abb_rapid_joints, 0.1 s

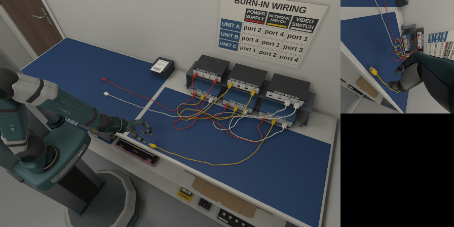R joints -46 13 140 -22 -50, 393 324 964, 59 -6 -81, 10 99 0, 17, tips 15 24 125, 15 69 125, 7 43 74. Torso joints 632. Base. Camera 831 -41 1819, -38 49 -78, 86 50 -10
MoveAbsJ [-46.2,12.6,139.7,-22.1,-50.5], vmax, fine, tool0;
g_MoveTo 16.7;
Set_thumb [15.1,24.4,124.7];
Set_index [14.9,68.8,125.4];
Set_middle [6.6,43.3,74.3];
Set_torso [632.0];
Set_base [0.0,0.0,0.0];

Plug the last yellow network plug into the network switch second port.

MoveAbsJ [-46.8,15.9,139.8,-25.5,-50.5], vmax, fine, tool0;
g_MoveTo 16.8;
Set_thumb [15.2,24.2,124.7];
Set_index [14.7,69.1,125.4];
Set_middle [6.6,43.0,74.0];
